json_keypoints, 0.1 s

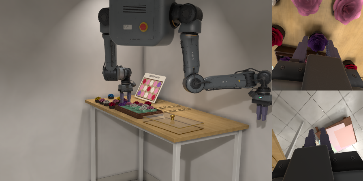R 201 -590 887, 0 0 -100, -28 -96 0, 16. L 443 396 819, 0 0 -100, 89 -45 0, 47. Base. Camera -1572 -919 1299, 84 51 -16, 52 -85 1
{"right": {"points": [200.3, -590.2, 1006.5, 205.7, -573.0, 886.5, 195.7, -607.6, 886.5]}, "left": {"points": [442.9, 396.3, 939.3, 472.9, 381.1, 819.3, 412.8, 411.4, 819.3]}, "base": [0.0, 0.0, 0.000]}

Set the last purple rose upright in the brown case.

{"right": {"points": [200.1, -590.1, 1006.5, 205.7, -573.0, 886.5, 195.6, -607.6, 886.5]}, "left": {"points": [442.9, 396.3, 939.8, 471.7, 381.7, 819.8, 414.0, 410.7, 819.8]}}
